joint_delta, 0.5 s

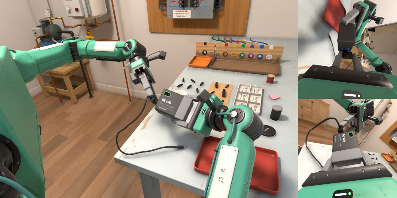R joints 37 25 -26 100 -74 81 -91, 552 -53 140, -18 94 -28, 75 32 58, 75. L joints 77 48 -77 114 -55 49 17, 492 30 172, -16 -86 -48, -46 -37 81, 34. Torso joints 519. Camera 245 -489 527, 35 77 -54, 88 -47 -10

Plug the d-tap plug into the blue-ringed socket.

R499500501499502499499490 L480551482576415343535490 T501
